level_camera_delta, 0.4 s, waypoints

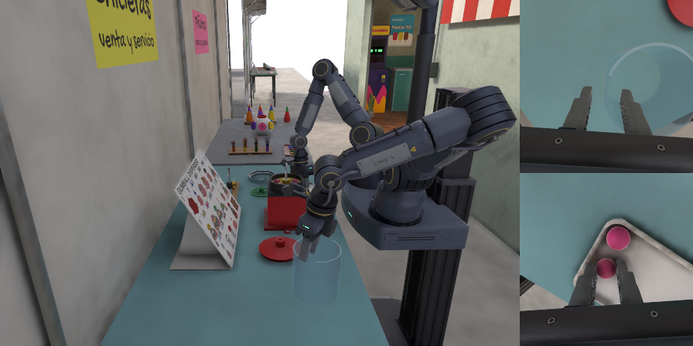R 187 617 1453, 12 98 -17, -56 21 80, 23. L 110 488 758, -17 98 13, 58 -1 82, 33. Base. Camera 641, -1 34 94, 100 2 0

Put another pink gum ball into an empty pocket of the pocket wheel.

R491431485502484503497 L500500500 B500500500
